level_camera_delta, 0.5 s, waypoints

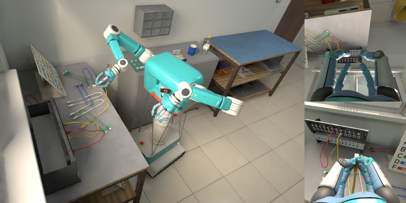R -226 901 1144, -69 37 -63, -33 61 72, 6, tips 0 -2 121, 7 0 123, 0 17 122, -13 0 122. L 149 839 834, -54 82 -20, 80 42 -43, 36, tips 0 25 123, 25 0 123, 0 -25 123, -25 0 123. Base. Camera 1164, 10 66 75, 99 -14 0

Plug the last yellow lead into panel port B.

R525436527491507510494t500517488i473500479m500473483r526500482 L500500499500500500499t500500500i500500500m500500500r500500500 B499500499
